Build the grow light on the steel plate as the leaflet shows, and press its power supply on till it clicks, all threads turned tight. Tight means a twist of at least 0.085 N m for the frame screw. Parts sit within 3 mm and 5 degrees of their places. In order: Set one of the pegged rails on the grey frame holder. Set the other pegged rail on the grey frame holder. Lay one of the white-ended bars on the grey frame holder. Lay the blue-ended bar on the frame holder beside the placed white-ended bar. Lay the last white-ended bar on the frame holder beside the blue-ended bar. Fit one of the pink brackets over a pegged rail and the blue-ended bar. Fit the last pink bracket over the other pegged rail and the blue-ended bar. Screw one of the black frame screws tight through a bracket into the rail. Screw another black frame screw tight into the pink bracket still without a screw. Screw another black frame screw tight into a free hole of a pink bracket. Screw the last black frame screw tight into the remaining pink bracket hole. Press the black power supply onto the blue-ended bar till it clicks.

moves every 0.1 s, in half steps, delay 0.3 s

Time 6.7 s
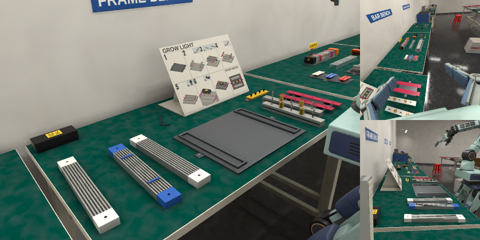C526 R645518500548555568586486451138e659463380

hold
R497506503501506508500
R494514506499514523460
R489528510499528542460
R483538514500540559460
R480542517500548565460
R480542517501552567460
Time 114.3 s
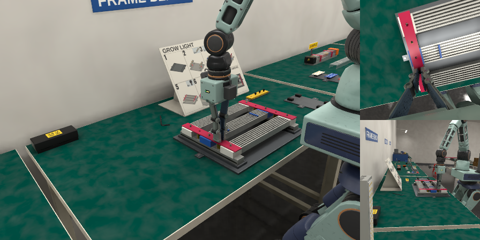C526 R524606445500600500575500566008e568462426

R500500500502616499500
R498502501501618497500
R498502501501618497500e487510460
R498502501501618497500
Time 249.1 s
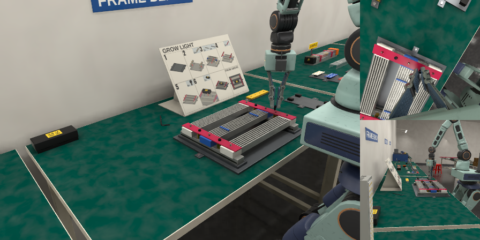C526 R581602494500600500598500482008e593456450

R505508503
R505510503
R504512501
R502512499
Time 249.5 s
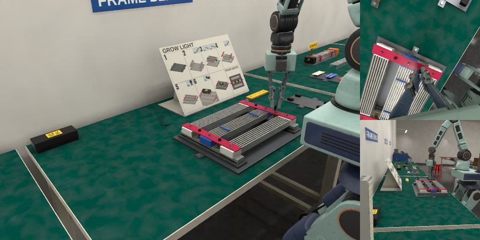C526 R582602494500600500598500482008e593457451

R500510500
R500506500e505502509
R498504501e514500506
hold
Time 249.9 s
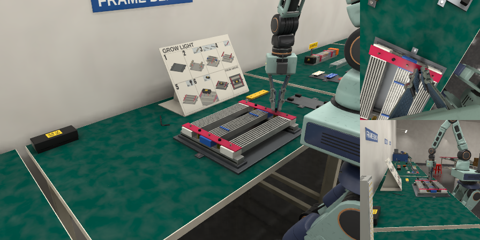C526 R583605494502600499598498482008e591458453

hold
hold
R498502501500550500500
R498502501499600498500
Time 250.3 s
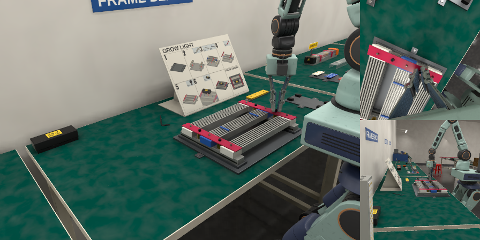C526 R583605494500600500598500482008e593458454

R496502501499618498500
R496502501499618498500
R496502501499620498500e462506487
R494502502499620498500
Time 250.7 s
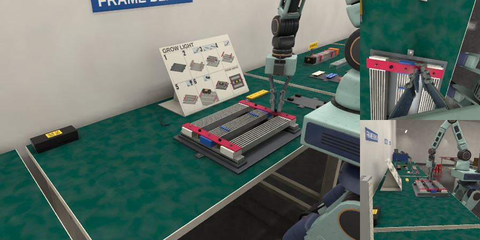C526 R583605494500600500572500431008e590458452

R495502504501620497500
R495502504499620498500
R495502504499620498500e458514486
R494502506501622497500
